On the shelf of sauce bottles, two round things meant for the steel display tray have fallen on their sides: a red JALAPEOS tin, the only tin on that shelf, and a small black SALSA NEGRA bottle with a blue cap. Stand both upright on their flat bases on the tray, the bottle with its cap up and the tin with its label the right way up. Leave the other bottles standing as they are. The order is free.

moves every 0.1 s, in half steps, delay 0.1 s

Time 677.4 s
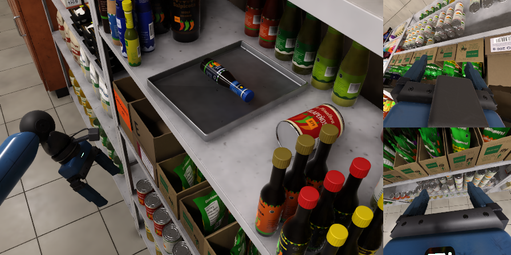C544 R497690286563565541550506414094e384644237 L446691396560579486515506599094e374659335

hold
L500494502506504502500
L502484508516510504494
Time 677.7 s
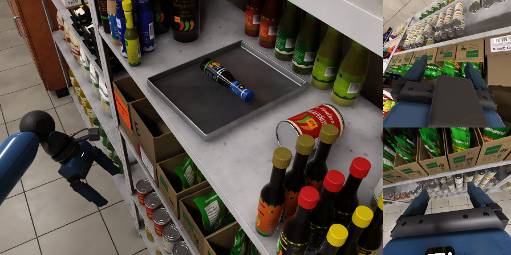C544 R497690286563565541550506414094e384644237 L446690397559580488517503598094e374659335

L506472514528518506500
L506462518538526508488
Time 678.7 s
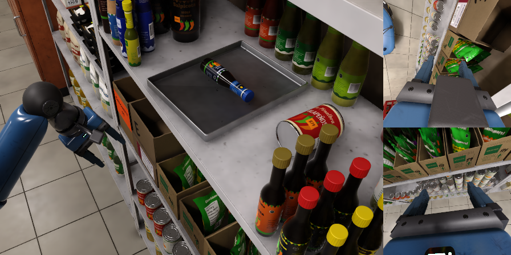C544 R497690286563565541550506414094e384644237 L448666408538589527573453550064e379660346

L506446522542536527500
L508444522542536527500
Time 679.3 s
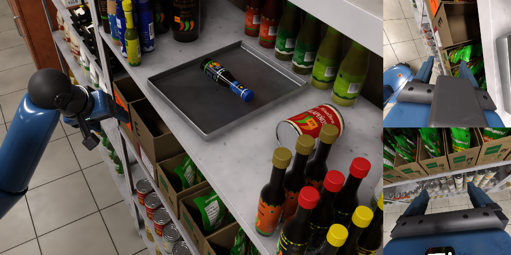C544 R497690286563565541550506414094e384644237 L452646416525579556597476491064e391659354

L522438516538536540500
L524438514535536544500
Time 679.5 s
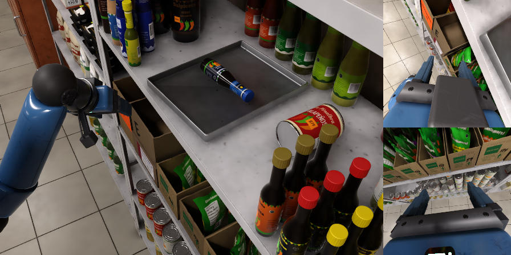C544 R497690286563565541550506414094e384644237 L454641417522575562597489479064e396658356

L528438512533536546500
L532438510531536548500
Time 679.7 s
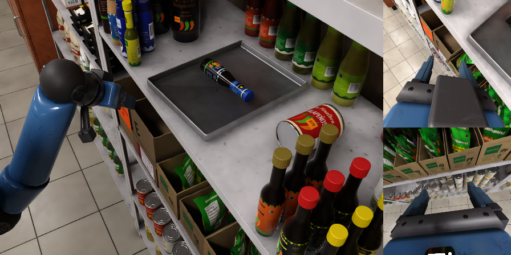C544 R497690286563565541550506414094e384644237 L457634419518571569593509466064e403657358

L536440508529536554500
L540442506527536558500
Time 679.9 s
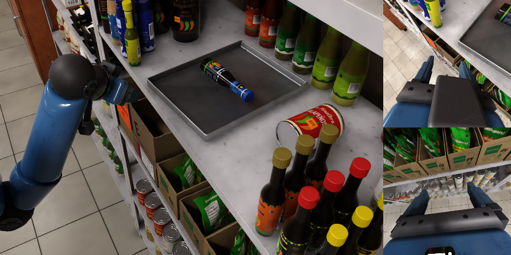C544 R497690286563565541550506414094e384644237 L461627420514566574584532456064e410654359

L546446505523538560500
L552450505519538564500
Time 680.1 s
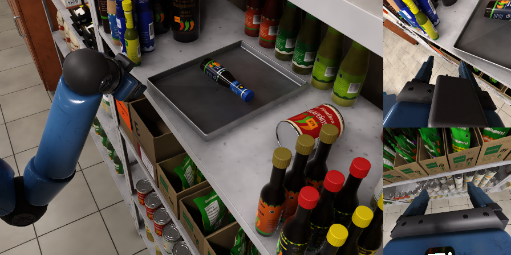C544 R497690286563565541550506414094e384644237 L467620420509561579562559448064e418651360

L558458507515536568500
L564468507511536570500
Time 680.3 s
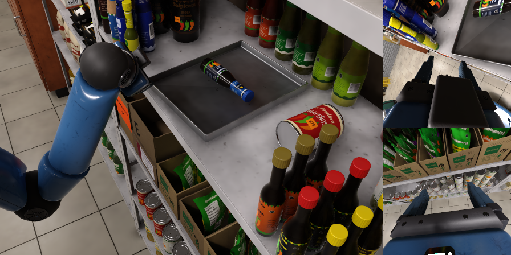C544 R497690286563565541550506414094e384644237 L472617421505559580543571445064e425647361

L572480507505538570500
L578490511499536570500
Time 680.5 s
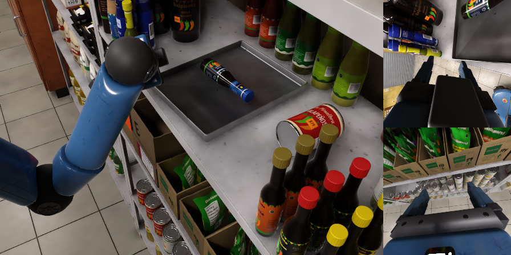C544 R497690286563565541550506414094e384644237 L480614422500558581515580442064e432643361

L582500513495534570500
L586508515489534568500
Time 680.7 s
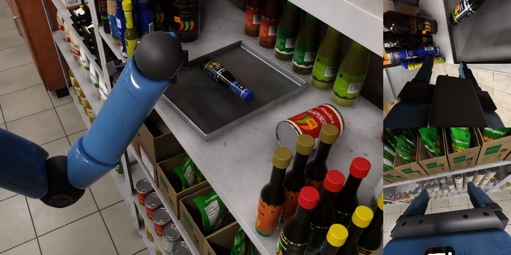C544 R497690286563565541550506414094e384644237 L489614423494559581486579441064e439637362

L588516515485532566500
L586520515483530564500
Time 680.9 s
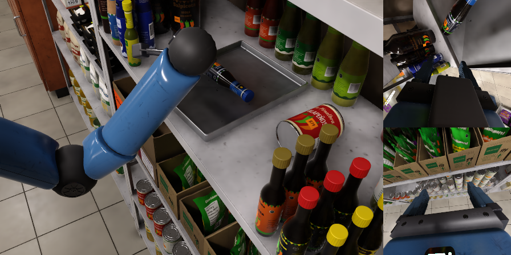C544 R497690286563565541550506414094e384644237 L498615425488561578459569440064e446631364

L578522511481528562500
L570522507479524560500
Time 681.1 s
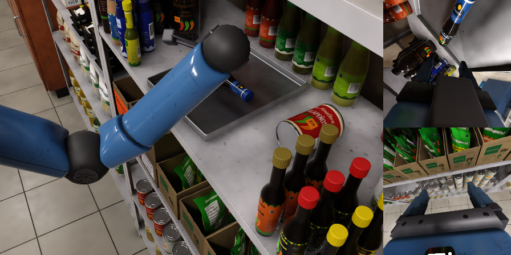C544 R497690287563565541550506414094e384644237 L509618427479563575434547441064e452622365

L556518505481520550500
L538510500484516538500
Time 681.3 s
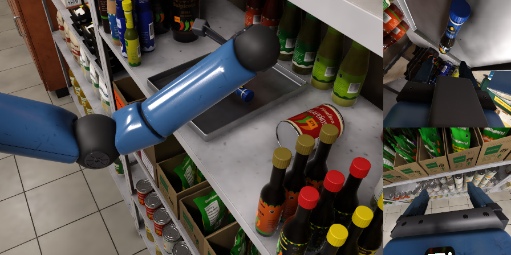C544 R497690287563565541550506414094e384644237 L514620427473564572425534443064e458613367

L520506498490510524500
L510502498494504512500
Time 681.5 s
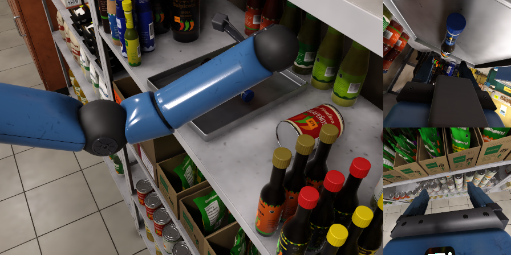C544 R497690286563565541550506414094e384644237 L516620427470564571420523445064e460608367

L504502500496502506500
L500500500
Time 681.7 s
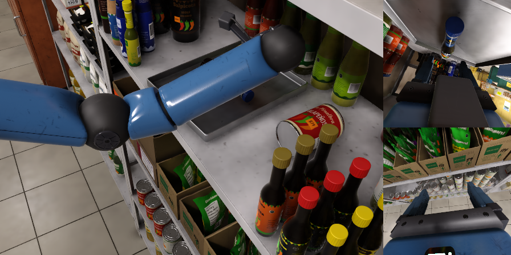C544 R497690286563565541550506414094e384644237 L517620427468564570419520445064e461606367

hold
hold
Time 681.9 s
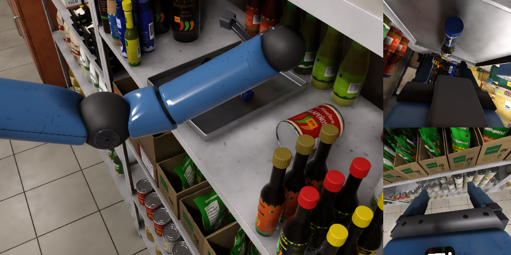C544 R497690286563565541550506414094e384644237 L517620427468564570419520445064e461606367

L496514512
L490528526
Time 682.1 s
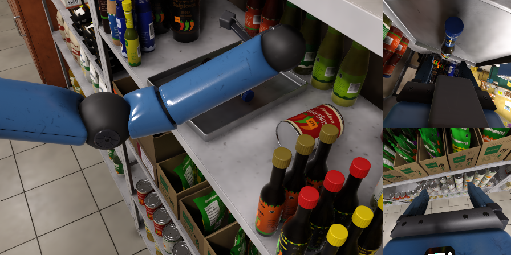C544 R497690286563565541550506414094e384644237 L516623428468564570419520445064e461607368

L484540540
L483544546500500498500
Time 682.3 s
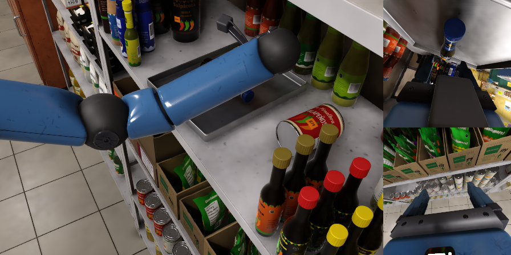C544 R497690286563565541550506414094e384644237 L515627433468564570419520445064e459609370

L484538540
L488526528
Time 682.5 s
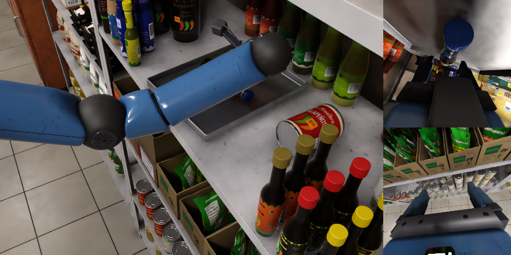C544 R497690287563565541550506414094e384644237 L513631437469564570419520445064e457611372

L494512514
hold
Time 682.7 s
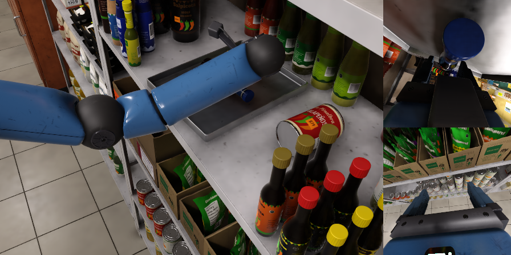C544 R497690287563565541550506414094e384644237 L512632438469564570419520445064e457612373

hold
L500498498500500500460
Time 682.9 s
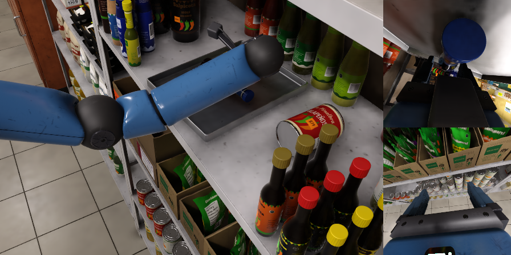C544 R497690286563565541550506414094e384644237 L512632438469564570419521445064e457612373

L500500500500500500460
L500500500500500500460
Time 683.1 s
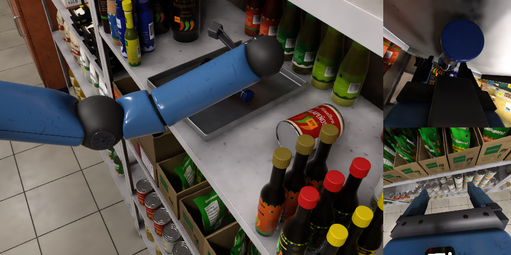C544 R497690286563565541550506414094e384644237 L512632438469564570419521445060e457612373

hold
L500498500500500500460
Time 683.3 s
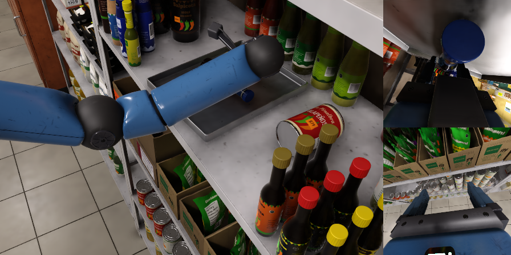C544 R497690287563565541550506414094e384644237 L512632438469564570419521445039e457612373

L500500500500500500461
hold
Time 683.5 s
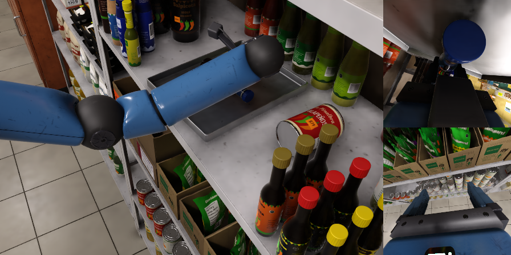C544 R497690286563565541550506414094e384644237 L512632438469564570419521445039e457612373

hold
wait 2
L502482498500498496500
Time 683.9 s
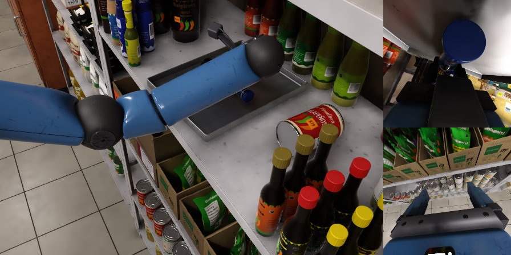C544 R497690287563565541550506414094e384644237 L512632438469565570419521445039e457612373

L506466496500496490500
L510462494500494480500
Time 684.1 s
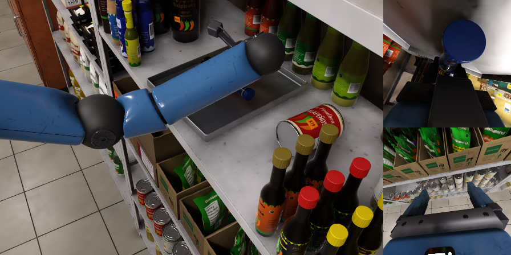C544 R497690287563565541550506414094e384644237 L513629438470565569421523444039e457611373

L514468494500492472500
L516476496502490466500
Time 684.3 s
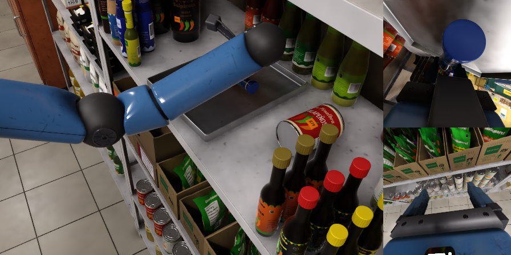C544 R497690287563565541550506414094e384644237 L515626437475568569425531441039e457611373

L516482498502490464500
L516488498500488466500
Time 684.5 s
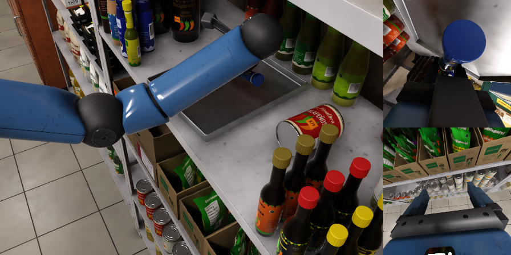C544 R497690286563565541550506414094e384644237 L517624437482570569433542439039e457612373

L518490498498488466500
L520492496498490466500
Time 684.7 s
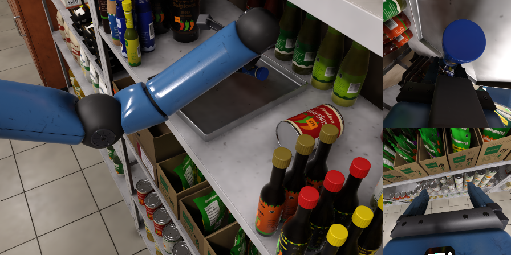C544 R497690287563565541550506414094e384644237 L519623437488573567442550436039e457612373

L518492496500490466500
L518490498498488466500
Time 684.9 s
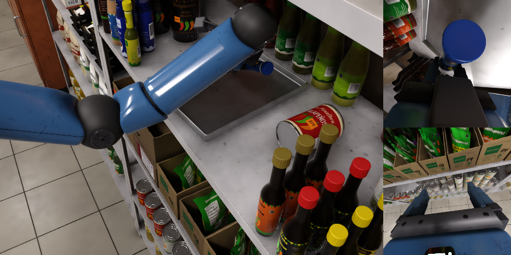C544 R497690287563565541550506414094e384644237 L521622436495574567451557434039e456613373

L518490498496488464500
L518492496496488464500
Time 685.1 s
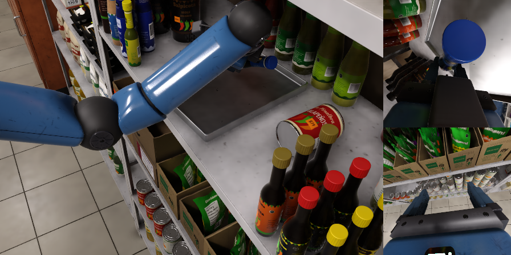C544 R497690286563565541550506414094e384644237 L523621436502575566462562431039e455614374

L516494496494488466500
L518494498492490468500
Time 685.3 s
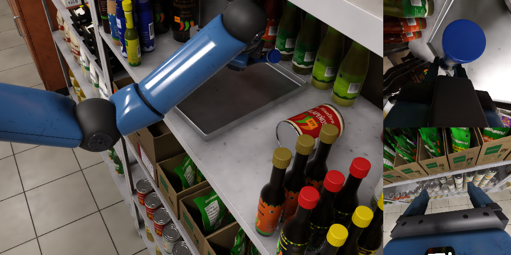C544 R497690287563565541550506414094e384644237 L525621436509576565474565428039e454615374

L518494498492490468500
L518494496490488466500
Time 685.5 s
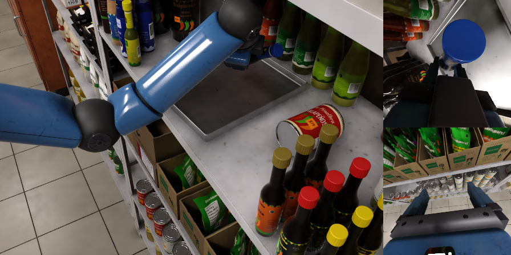C544 R497690287563565541550506414094e384644237 L527620436515576563485565426039e454616375

L516494494488488466500
L516494494486488468500
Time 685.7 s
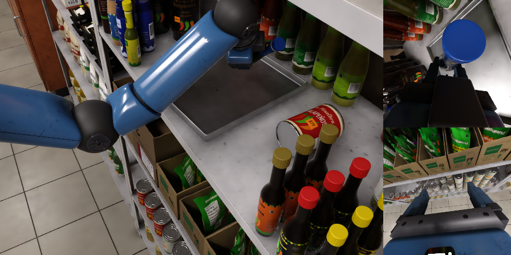C544 R497690287563565541550506414094e384644237 L530620435524576560500562421039e453617375

L516496494484488470500
L516496494484488470500
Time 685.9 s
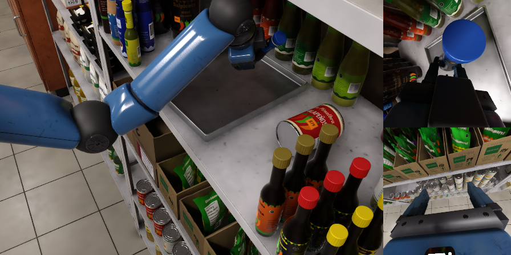C544 R497690287563565541550506414094e384644237 L531619435530577557510556418039e452618376

L516494494482490470500
L516494494480490472500
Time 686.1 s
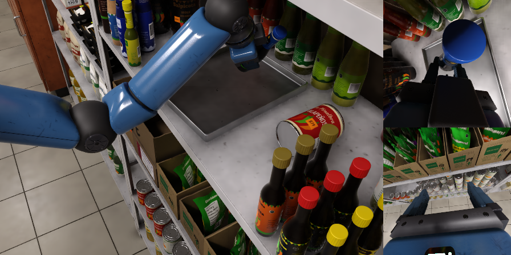C544 R497690287563565541550506414094e384644237 L533619434535577554517551416039e451619377

L514496494480488474500
L514498492478488474500
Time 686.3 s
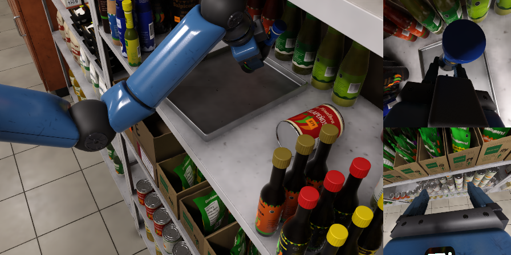C544 R497690287563565541550506414094e384644237 L535619433542577549528540413039e450619378

L514498492476488476500
L514500492474490478500
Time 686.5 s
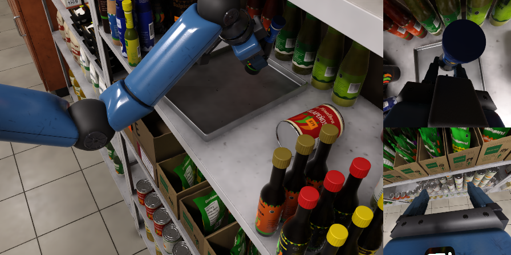C544 R497690287563565541550506414094e384644237 L536619433546577545534532411039e450619379

L512500494474490478500
L510504494474490480500
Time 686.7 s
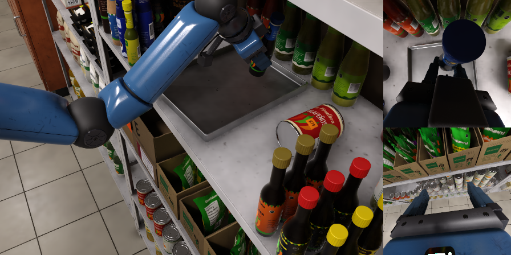C544 R497690287563565541550506414094e384644237 L538619432552577538541517410039e449619381

L510508494474490482500
L508514494478492486500
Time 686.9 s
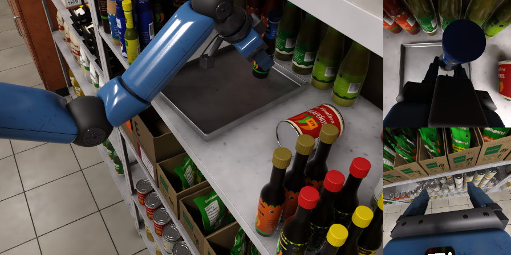C544 R497690287563565541550506414094e384644237 L539620432555577533544508410039e448620382

L504516496486496490500
L502510496494498494500
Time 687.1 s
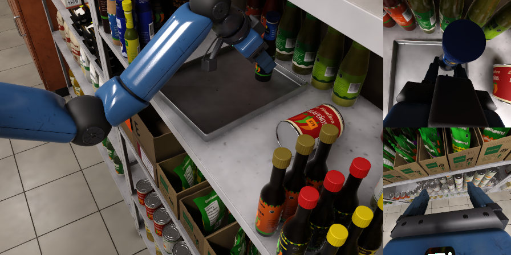C544 R497690287563565541550506414094e384644237 L540622431557577530546501411039e447621382

L500502498
hold
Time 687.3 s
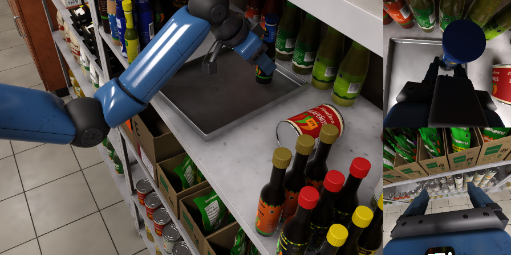C544 R497690287563565541550506414094e384644237 L540623431558576530546499411039e447621382

hold
L500508500502500500500
L500516500504500500500
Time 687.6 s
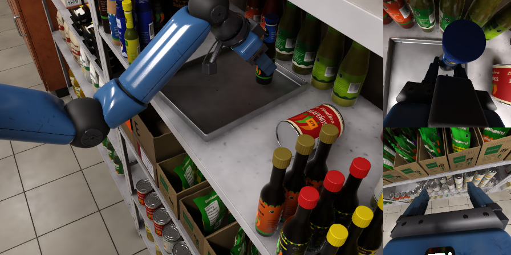C544 R497690286563565541550506414094e384644237 L540623431558576530546500411039e446622382

L500516500
L500512500502500498526
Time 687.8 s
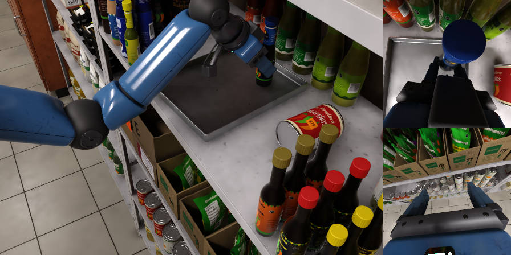C544 R497690287563565541550506414094e384644237 L540626431558576531546501411039e446623381

hold
L498500500
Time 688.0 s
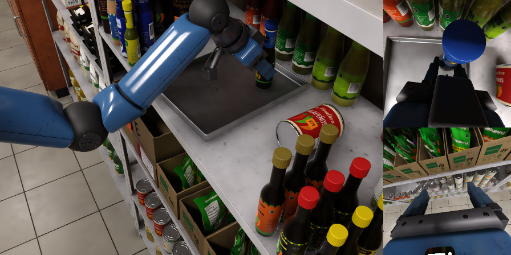C544 R497690287563565541550506414094e384644237 L540626431558575531546501411039e445624381

hold
hold
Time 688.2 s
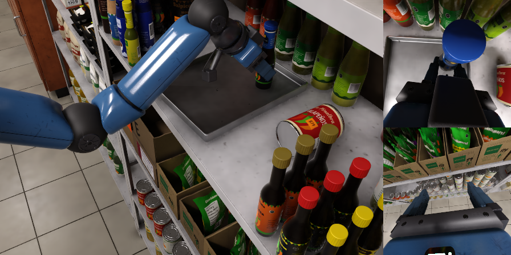C544 R497690286563565541550506414094e384644237 L540626431558575531546501411042e445624381

hold
hold
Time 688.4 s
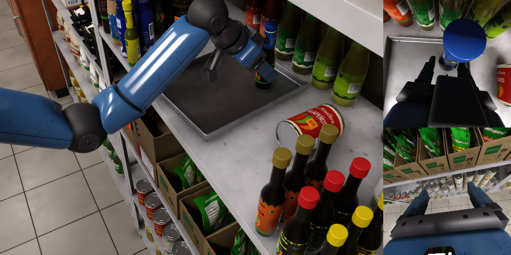C544 R497690286563565541550506414094e384644237 L540626431558575531546501411065e445624381

hold
hold
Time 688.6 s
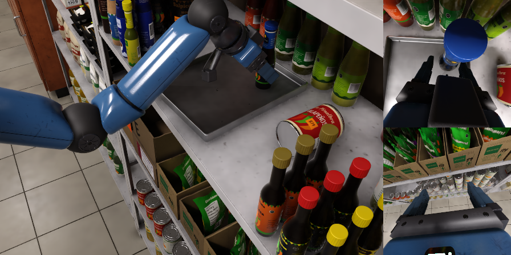C544 R497690287563565541550506414094e384644237 L540626431558575531546501411065e445624381

hold
hold
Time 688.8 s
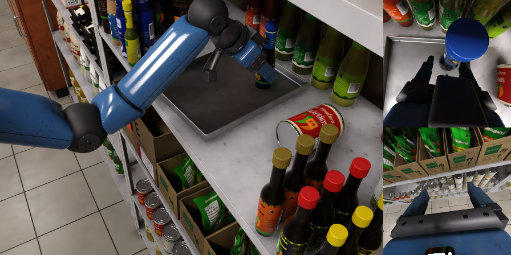C544 R497690286563565541550506414094e384644237 L540626431558575531546501411065e445624381

hold
hold
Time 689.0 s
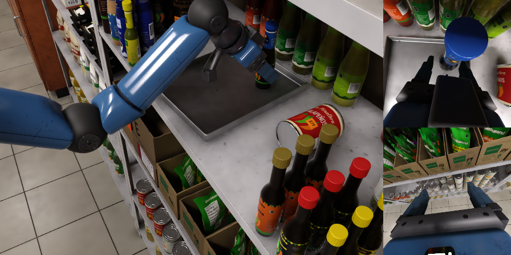C544 R497690286563565541550506414094e384644237 L540626431558575531546501411065e445624381

hold
L488482494
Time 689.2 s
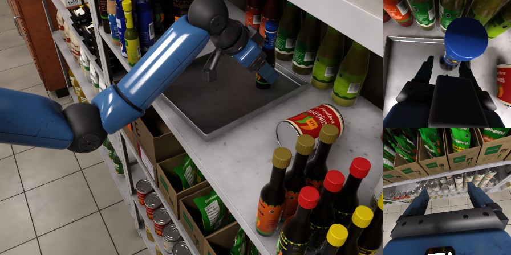C544 R497690287563565541550506414094e384644237 L540626431558575531546501411065e445624381

L474464484500500500507
L462446470498500498500
